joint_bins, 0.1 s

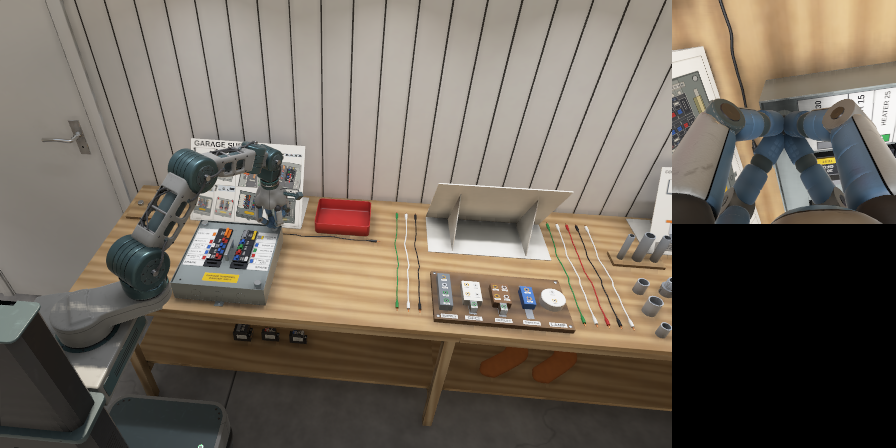R joints 59 -28 46 71 -1 63 -156, 566 -385 901, 0 1 -100, -59 81 0, 5, tips 0 -13 155, 12 0 155, 0 12 155, -12 0 155. Torso joints 595. Base. Camera -635 -696 1939, 76 6 -65, 9 -100 1

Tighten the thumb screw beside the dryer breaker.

128 128 129 128 128 126 128 16 128 130 127 125 128 127 128 125 127 131 128 127 128 128 128 128
